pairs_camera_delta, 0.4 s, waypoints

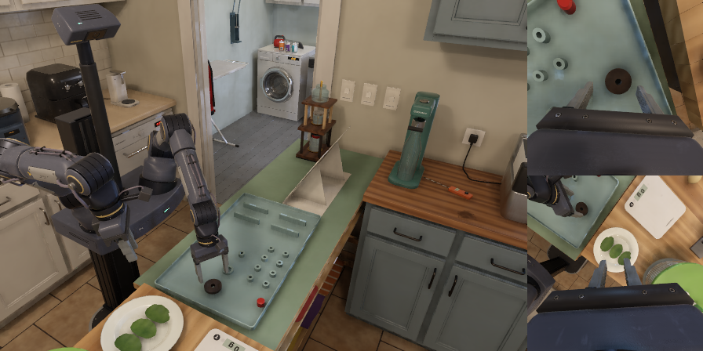R -313 179 861, 18 82 55, 26 50 -83, 31. L -165 323 1191, 8 93 36, -86 25 -45, 79. Base. Camera 1817, 2 -86 -51

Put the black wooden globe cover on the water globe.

R: position x=+0 y=-1 z=+1 | L: position x=-1 y=+11 z=-4 rotation rx=-0.3 ry=+0.0 rz=-0.1 | base forward=+0 left=+0 turn_left=+0.0
